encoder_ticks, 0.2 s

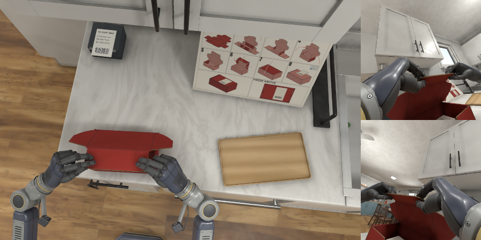R joints 42 20 -40 95 121 -53 -68, 511 -71 1108, 38 91 -19, 28 8 96, 0, tips 16 38 124, 24 52 124, 9 51 125, -10 43 56, -22 41 51. L joints 53 15 -48 103 115 -48 -67, 500 79 1109, 48 -85 -20, -29 6 -95, 0, tips 15 -39 124, 24 -52 125, 5 -52 124, -10 -43 56, -22 -41 51. Torso joints 580. Base. Camera 381 -195 1990, 30 3 -95, 11 -99 1
2530,2279,1596,3130,3420,1441,1270,0,16,38,124,24,52,124,9,51,125,-10,43,56,-22,41,51,2648,2219,1498,3218,3361,1504,1285,0,15,-39,124,24,-52,125,5,-52,124,-10,-43,56,-22,-41,51,580,0,0,2048

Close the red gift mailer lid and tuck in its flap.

2518,2306,1591,3119,3407,1469,1309,0,18,51,119,23,48,123,5,38,117,-10,42,56,-21,41,51,2631,2259,1495,3203,3351,1531,1332,1,19,-55,118,22,-45,122,5,-44,120,-11,-43,56,-21,-41,51,580,0,0,2048
